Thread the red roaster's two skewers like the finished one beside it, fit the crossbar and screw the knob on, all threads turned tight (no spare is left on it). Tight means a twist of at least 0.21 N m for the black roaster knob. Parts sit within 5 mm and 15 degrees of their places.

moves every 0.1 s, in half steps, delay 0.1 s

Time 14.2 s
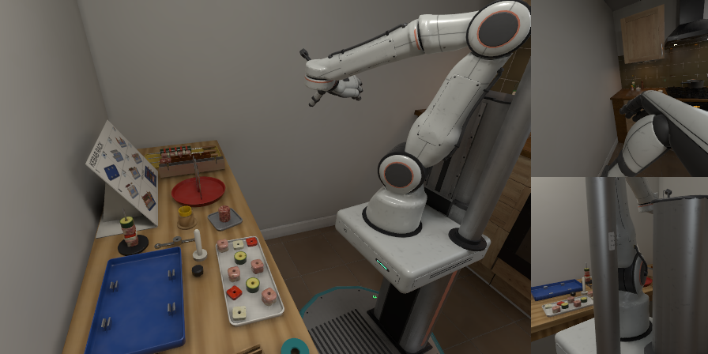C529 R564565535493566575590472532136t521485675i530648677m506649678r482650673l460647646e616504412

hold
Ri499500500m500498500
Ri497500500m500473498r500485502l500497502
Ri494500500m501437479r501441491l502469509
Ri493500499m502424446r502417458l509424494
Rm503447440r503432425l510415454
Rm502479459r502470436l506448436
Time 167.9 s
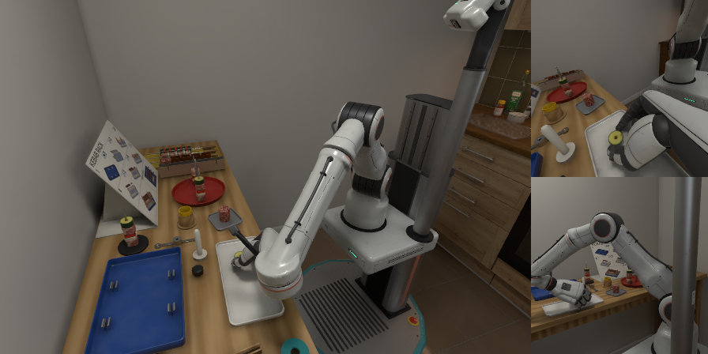C529 R484650406441572536552500585017t522539677i522593678m509562603r486557592l470555583e560558426

Rm500500496r500500496l501501497
Rm500500496r500500496l501501497
Rt500510498m500500496r500501496l500501497
R501494501m500500496r499501496l500500497
R501478501m500500496r499501496l500501497
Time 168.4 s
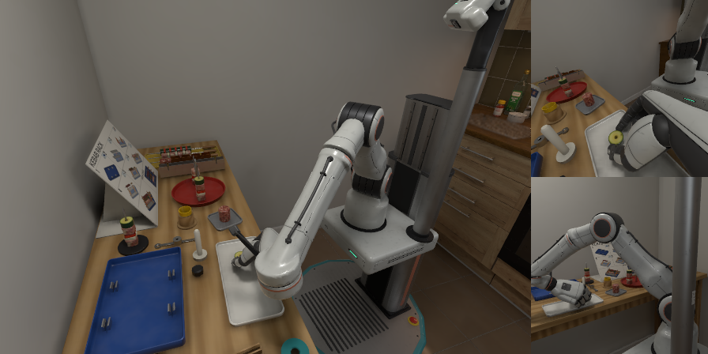C529 R484650406441572536552500585015t522540676i522592678m509562596r486557585l470557577e560558426

R500458506m500500496r499501496l500501497
R494444521
R484440543500502500500m500502498r500502498l500501498
R474448566500504500500
R466456583501506501500
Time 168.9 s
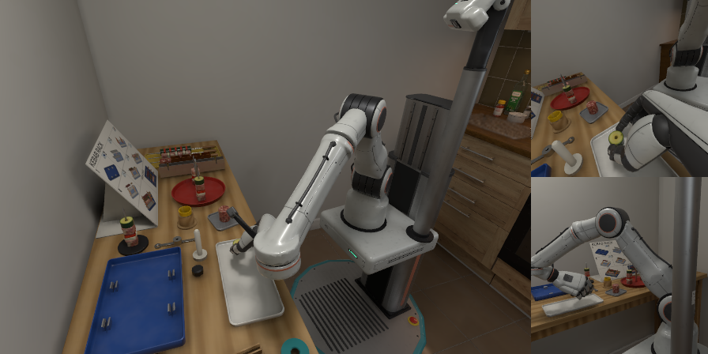C529 R481638412441572536553500585016t521540676i521592678m510563590r486559580l469559573e562552434

R462460590501506501500m500501499r499502499
R462462590500506500500
R463462592501506501500
R463460592501506501500
R465460590501506501500
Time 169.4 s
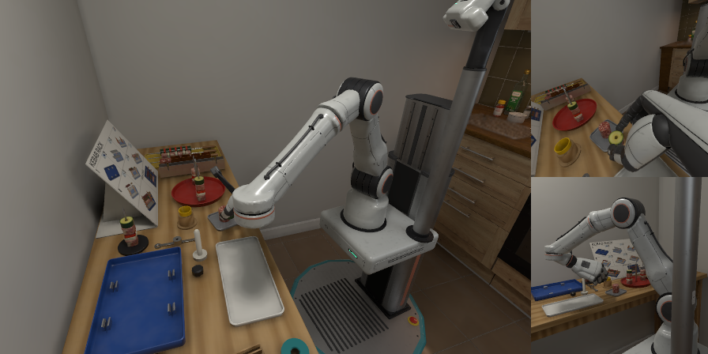C529 R472628434443572538556501583017t521540676i521592678m510564589r485561579l469559572e563546445

R463462592501506501500
R465462590501506501500
R463460589501506501500
R463460589501506501500
R463462589501506501500
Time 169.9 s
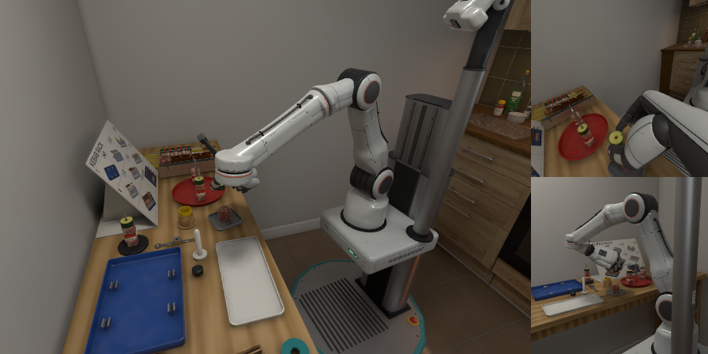C529 R461616461445572541561501579017t521540676i521592678m510564589r485561579l469559572e564542457

R463464592501506501500
R463466592501506501500
R462472590501504501500
R461480592501504501500
R462492593501506501500
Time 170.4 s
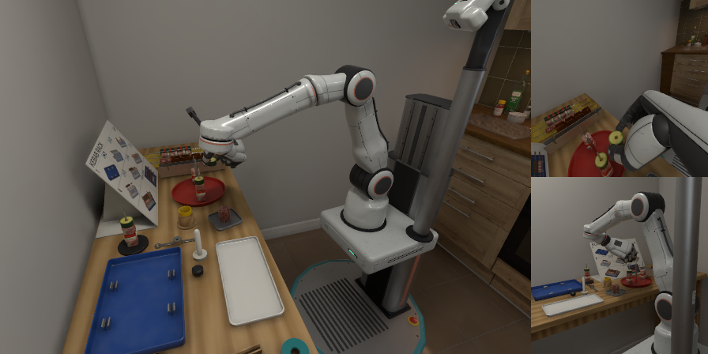C529 R452608484447572544564501577017t521540676i521592678m510564589r485561579l469559572e562542463

R463502592501506501500
R462508590501504501500
R465508585501504501500
R475508562
R486504539501502501500
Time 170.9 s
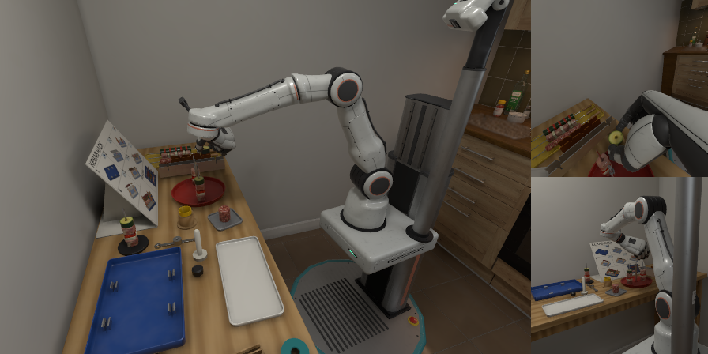C529 R442609509449572546568500574017t521540676i521592678m510564589r485561579l469559572e555545468

R495502517
hold
hold
hold
hold
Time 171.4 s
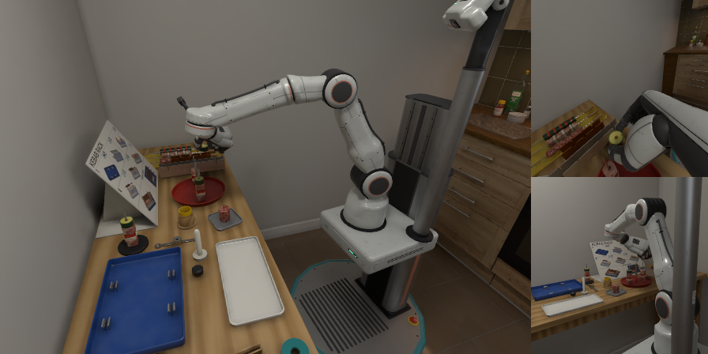C529 R440610514449572547568500573017t521540676i521592678m510564589r485561579l469559572e553545470

hold
R503498497
hold
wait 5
R494500500
R486502500
